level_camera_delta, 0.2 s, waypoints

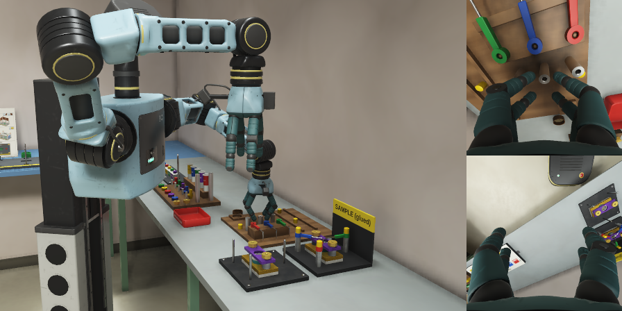R 24 185 893, 0 100 0, 16 0 99, 112, tips 19 -66 131, 19 66 131, -19 66 131, -19 -66 131. L 90 513 1534, -1 99 10, -99 0 -13, 25, tips 19 21 131, 19 -21 131, -19 -21 131, -19 21 131. Base. Camera 566, 0 20 98, 100 -1 0

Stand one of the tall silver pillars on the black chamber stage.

R500500500 L500502500500500500501t500500500i500501500m500500500r500500500 B500500500
